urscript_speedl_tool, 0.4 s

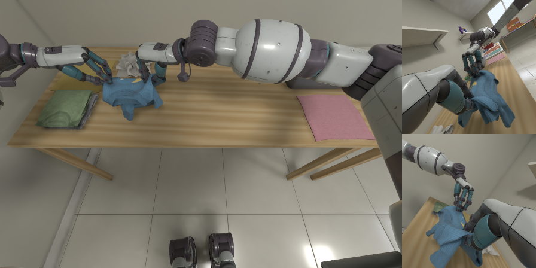R -190 375 457, -41 90 16, -84 -44 32, 1, tips 20 43 154, 34 63 155, 7 66 156. L -348 377 445, 40 90 18, -82 44 -37, 0, tips 20 -46 154, 29 -66 156, 6 -66 156. Base. Head -6 60. Camera 1382, 0 86 50, 100 0 0

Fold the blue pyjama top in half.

speedl(in_tool([0.034, 0.084, 0.010, 0.01, 0.01, 0.00]), a=5) # right
rq_move(255) # right
set_thumb([0.000, 0.000, 0.000]) # right
set_index([0.000, 0.000, 0.000]) # right
set_middle([0.000, 0.000, 0.000]) # right
speedl(in_tool([-0.031, 0.059, -0.061, 0.00, 0.00, 0.00]), a=5) # left
rq_move(255) # left
set_thumb([0.000, 0.000, 0.000]) # left
set_index([0.000, 0.000, 0.000]) # left
set_middle([0.000, 0.000, 0.000]) # left
set_base([0.000, 0.000, 0.000])
set_head([0.00, 0.00])
